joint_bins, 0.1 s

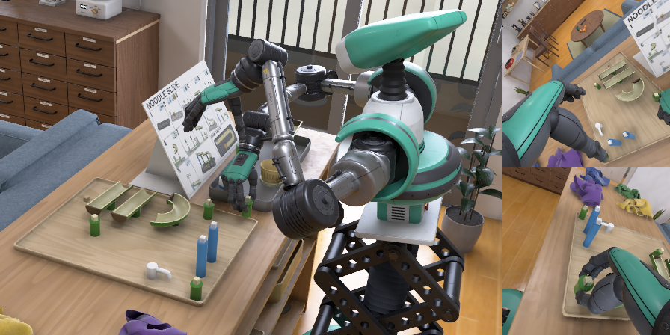R joints 88 24 -90 109 85 -50 15, 360 129 80, -24 8 -97, 30 95 1, 20, tips 15 28 124, 24 63 125, 6 63 125, -10 40 61, -21 41 55. L joints 92 79 -37 126 89 -102 44, 397 289 355, 0 0 -100, -100 0 0, 96, tips 15 12 123, 21 -106 124, 4 -106 125, -13 -107 122, -28 -104 102. Torso joints 213. Base. Camera -63 1532 975, 25 -84 -47, -94 -33 9

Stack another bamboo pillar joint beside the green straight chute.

133 135 135 134 135 122 129 14 128 128 128 128 128 128 128 128 128 128 128 128 128 128 128 128 127 128 128 128 128 128 255 128 128 128 128 128 128 128 128 128 128 128 128 128 128 128 128 128 128 128
